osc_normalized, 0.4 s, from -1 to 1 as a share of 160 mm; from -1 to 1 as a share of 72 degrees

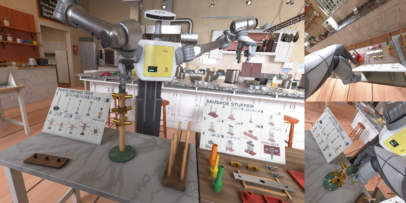R 478 -271 354, 7 0 -100, -100 3 -7, 14, tips 15 29 134, 21 70 135, 7 48 68, -11 46 61. L 428 422 503, 0 0 -100, -100 0 0, 24, tips 14 -23 134, 17 -78 135, 7 -47 80, -11 -43 71. Base. Camera 1129 -313 471, -93 26 -27, 26 97 6

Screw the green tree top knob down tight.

[0.009, -0.001, -0.002, 0.004, -0.004, -0.654, 0.99, 0.012, 0.003, -0.004, 0.000, 0.000, 0.000, 0.000, 0.000, 0.000, 0.000, 0.006, -0.006, -0.002, -0.002, 0.001, 0.000, 0.000, 0.000, 0.54, 0.000, 0.000, 0.000, 0.000, 0.000, 0.000, 0.000, 0.000, 0.000, 0.000, 0.000, 0.000, 0.000, 0.000, 0.000]
